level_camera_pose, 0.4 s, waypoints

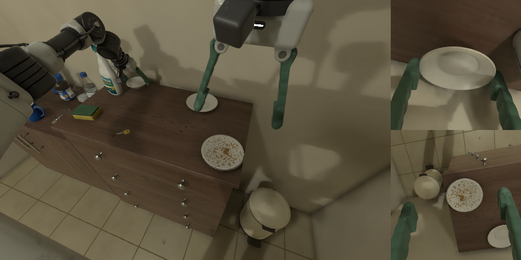R 74 191 227, 0 100 0, -94 0 33, 124. L -305 447 772, 8 87 49, -99 0 16, 106. Camera 1446, 0 73 68, 100 0 0
R519548307500600500406500533124 L424612443508587549401500516106

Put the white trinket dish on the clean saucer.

L424609443508587549401500516096
